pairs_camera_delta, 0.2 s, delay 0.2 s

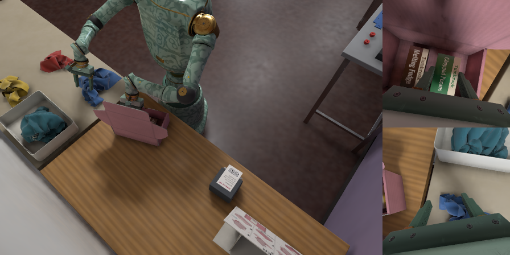R -574 -221 1497, -12 80 58, -96 -24 14, 72. L -314 -52 1477, -12 81 58, -96 -25 15, 55. Base. Camera 1334, 0 -50 -86

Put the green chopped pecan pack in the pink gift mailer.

R: position x=+0 y=+0 z=+0 | L: position x=+0 y=+23 z=+39 rotation rx=+0.0 ry=+0.0 rz=+0.1 grip=+16 | base forward=+0 left=+0 turn_left=+0.0
